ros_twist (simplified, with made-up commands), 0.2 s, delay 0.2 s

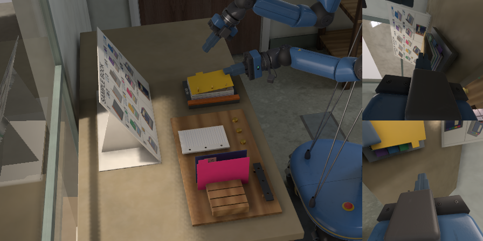R 604 -168 108, 64 6 -76, 77 0 64, 0. L 548 -64 62, 99 11 -12, -12 -1 -99, 0. Base. Camera 877 1413 1109, -8 -76 -64, -99 14 -5

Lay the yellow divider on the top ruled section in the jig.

right_twist: {linear: {x: 0.000, y: 0.000, z: 0.000}, angular: {x: 0.00, y: 0.00, z: 0.00}}
right_gripper: {position: 0.000}
left_twist: {linear: {x: 0.000, y: 0.000, z: 0.000}, angular: {x: 0.00, y: 0.00, z: 0.00}}
left_gripper: {position: 0.012}
cmd_vel: {linear: {x: 0.000, y: 0.000}, angular: {z: 0.00}}
